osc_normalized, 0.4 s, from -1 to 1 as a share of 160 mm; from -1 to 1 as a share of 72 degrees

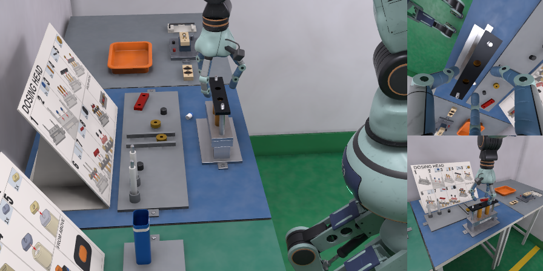R 384 -65 161, -1 0 -100, 100 4 -1, 66, tips 0 -41 146, 35 20 146, -35 20 146. Camera 457 1102 811, -3 -82 -56, -100 3 1

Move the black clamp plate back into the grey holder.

[0.000, 0.000, -0.062, 0.000, 0.000, 0.000, 0.07, 0.000, 0.000, 0.000, 0.000, 0.000, 0.000, 0.000, 0.000, 0.000]
